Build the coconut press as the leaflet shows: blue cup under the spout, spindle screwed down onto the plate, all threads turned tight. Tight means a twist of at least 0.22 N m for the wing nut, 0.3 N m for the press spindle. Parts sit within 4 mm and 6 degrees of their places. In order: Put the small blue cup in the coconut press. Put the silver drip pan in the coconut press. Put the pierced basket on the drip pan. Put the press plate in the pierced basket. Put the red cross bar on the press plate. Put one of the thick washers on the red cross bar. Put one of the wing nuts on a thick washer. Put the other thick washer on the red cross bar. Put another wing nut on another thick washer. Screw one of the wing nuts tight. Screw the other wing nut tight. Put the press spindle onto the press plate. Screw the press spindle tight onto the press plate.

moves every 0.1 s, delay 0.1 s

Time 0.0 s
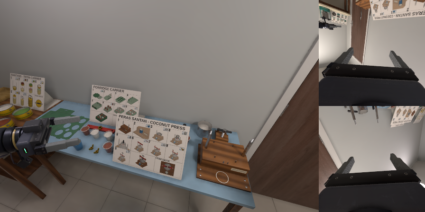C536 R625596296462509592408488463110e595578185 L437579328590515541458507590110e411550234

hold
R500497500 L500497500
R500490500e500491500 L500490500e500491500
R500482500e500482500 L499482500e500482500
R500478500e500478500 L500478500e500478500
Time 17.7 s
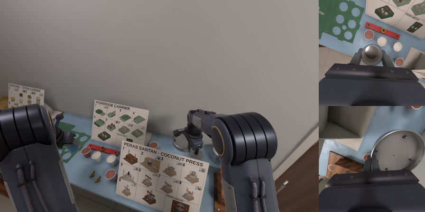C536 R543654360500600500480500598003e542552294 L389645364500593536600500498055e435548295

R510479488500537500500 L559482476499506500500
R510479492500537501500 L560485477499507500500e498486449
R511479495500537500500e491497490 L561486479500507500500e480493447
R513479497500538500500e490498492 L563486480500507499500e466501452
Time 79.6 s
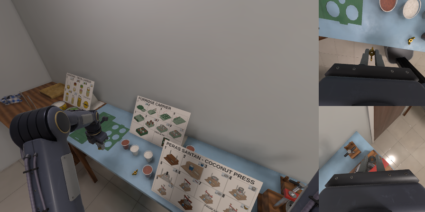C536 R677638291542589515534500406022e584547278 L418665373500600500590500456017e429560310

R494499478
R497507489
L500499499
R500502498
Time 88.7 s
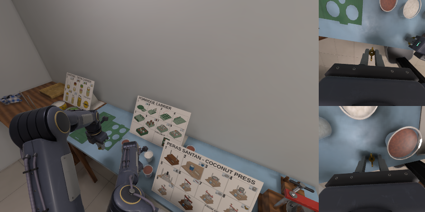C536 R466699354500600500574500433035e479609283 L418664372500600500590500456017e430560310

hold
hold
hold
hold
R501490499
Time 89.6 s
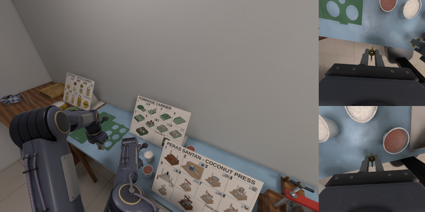C536 R467689353500600500574500433017e480604281 L418665372500600500590500456017e430560309

R526447486500495500500e503463481 L502498498
R536451481500493500500 L510495497
R543456478500492500500 L520491494
R548461476500491500500e511463480 L534484491
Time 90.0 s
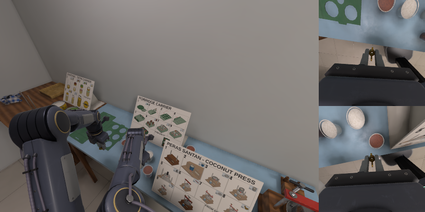C536 R479668347500600501580501440017e481589273 L421664372500600500590500456017e431559309

R550466477499490499500e513467482 L545479487
R551468479499490499500e516468486 L554475485
R553468481500490499500e519469489 L559473484
R555468484500491499500e522470493 L561472483
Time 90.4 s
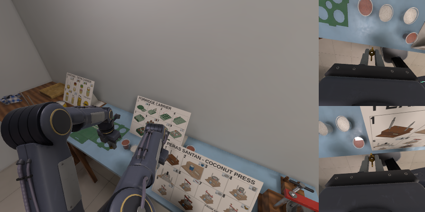C536 R497655339499600500587501450017e487572265 L438656367500600500590500456017e438552303

R555469488500491499500e524472498 L560473483
R557469493500491499500e526474503 L561473484
R559469496500491499500e529475506 L562472483
R558471499499491500500e530478510 L560473483
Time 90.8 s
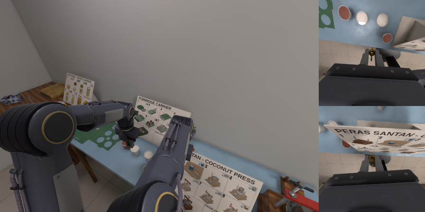C536 R523639334500600501593501464017e497559263 L467643360499600500590501456017e446546296

R557472501500491499500e531480513 L560473484
R558473504500492499500e532482514 L560473484
R558474506500492499500e534485516 L559473483
R558476506500492500500e535487517 L554476485
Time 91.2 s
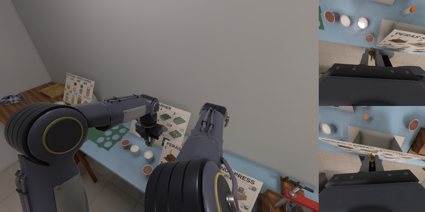C536 R545629335500600500597500475017e511550267 L490633354499600500590501456017e454543291

R557479506500492500500e535489518 L548478487
R549487505500493499500e531493517 L535484490
R539495504500494499500e524497514 L522490493
R523503502e514500511 L510495496
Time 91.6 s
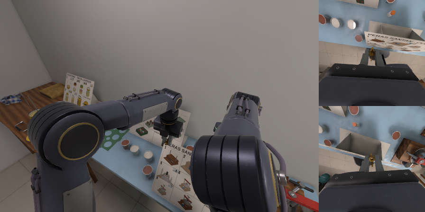C536 R570620338500600500599500488017e526545274 L511623348499600500590501456017e462543290

R510509501e505502508
R502508500e500502505
hold
hold
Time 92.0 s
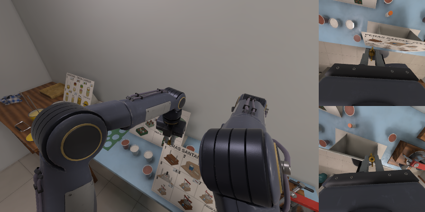C536 R575623339500600500599500489017e530545278 L513622348500600500590500456017e464543290

hold
hold
hold
R498499499
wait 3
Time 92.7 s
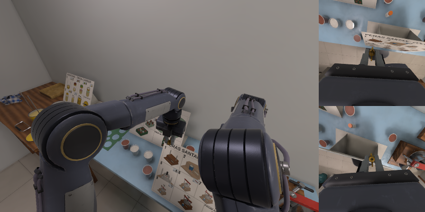C536 R575623339500600500599500489017e529545278 L513622348500600500590500456017e463543290

B500497498
B500488490
B499476478
R504500498501499501500 B499463467
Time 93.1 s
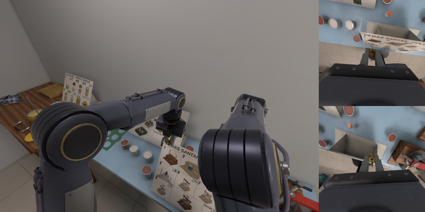C536 R575623339500600500599500489017e532545277 L513622348500600500590500456017e466543290

B498454458
B498445450
B497440445
B497436442
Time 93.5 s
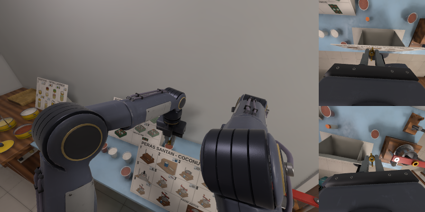C536 R575623339500600500600500490017e530545277 L513622348500600500590500456017e464543290

L501499498 B496437442
B496438443
B497445450
B498454458
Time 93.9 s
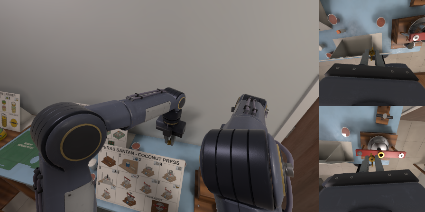C536 R575623339500600500600500490017e534545276 L513622348500600500590500456017e468543290

B499464466
L496499500500499499500 B500475477
B500487489
R498499500
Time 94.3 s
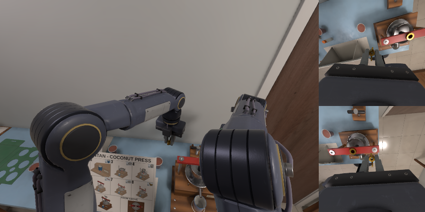C536 R574623339499600501600501490017e530545277 L512622348499600500590501456017e463543290

hold
hold
L502500498
hold
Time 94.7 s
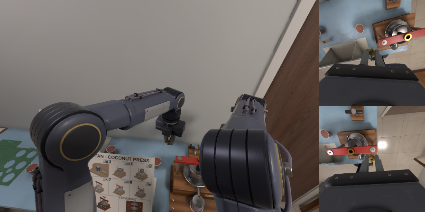C536 R575623339500600500600500490017e530545277 L513622348500600500590500457017e464543290

hold
hold
R499505498 L506506497
R500512498 L513513494
